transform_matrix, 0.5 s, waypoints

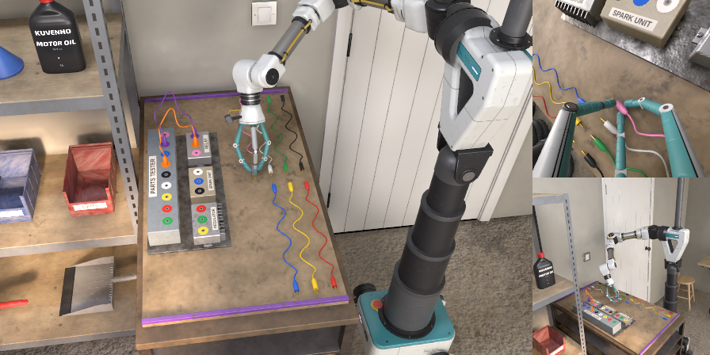R 502 -255 26, 1 42 -91, -1 -91 -42, 17, tips 0 -18 200, 12 6 199, -12 6 199. Base. Camera 682 1005 1229, -12 -71 -70, -99 15 2
matrix: 1.000 -0.014 0.007 0.502 -0.015 -0.906 0.424 -0.255 0.001 -0.424 -0.906 0.026; gripper: 0.017; thumb: 0.000 -0.018 0.200; index: 0.012 0.006 0.199; middle: -0.012 0.006 0.199
base: 0.000 0.000 0.000

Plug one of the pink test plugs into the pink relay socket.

matrix: 1.000 -0.013 0.004 0.501 -0.013 -0.906 0.424 -0.251 -0.002 -0.424 -0.906 0.023; gripper: 0.000; thumb: 0.000 -0.007 0.197; index: 0.000 0.000 0.195; middle: 0.000 0.000 0.195
